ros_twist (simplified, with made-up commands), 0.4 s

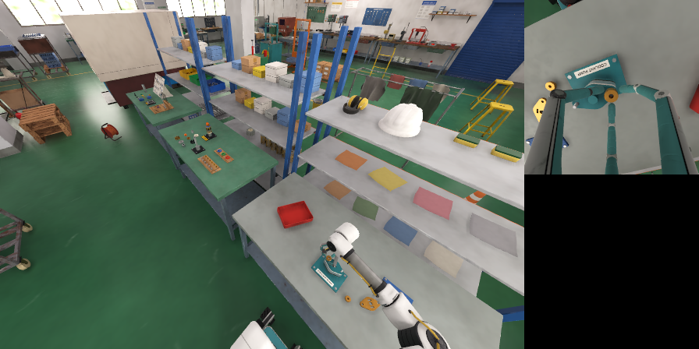R 550 47 969, 0 0 -100, 80 60 0, 36, tips 0 -24 200, 21 12 199, -21 13 199. Base. Camera 38 53 1987, 50 50 -71, 71 -71 0

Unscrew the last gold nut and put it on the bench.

twist: {linear: {x: -0.002, y: 0.000, z: 0.000}, angular: {x: 0.00, y: 0.01, z: -2.20}}
gripper: {position: 0.036}
thumb: {thumb_x: 0.000, thumb_y: 0.000, thumb_z: 0.000}
index: {index_x: 0.000, index_y: 0.000, index_z: 0.000}
middle: {middle_x: 0.000, middle_y: 0.000, middle_z: 0.000}
cmd_vel: {linear: {x: 0.000, y: 0.000}, angular: {z: 0.000}}
